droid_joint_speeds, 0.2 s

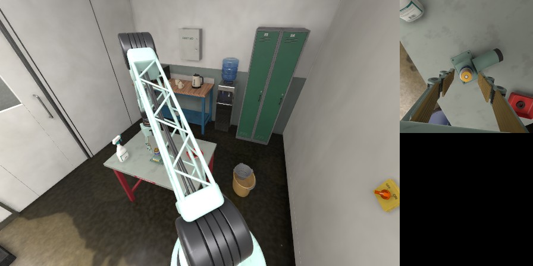R joints 42 58 94 0 28 171, 652 -562 139, 0 0 -100, -54 -84 0, 70. Torso joints 218. Camera 11 129 981, 28 -73 -62, -93 -36 0

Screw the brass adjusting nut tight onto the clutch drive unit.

[0.00, -0.15, 0.03, 0.00, 0.12, 0.00, 0.60, 0.000]
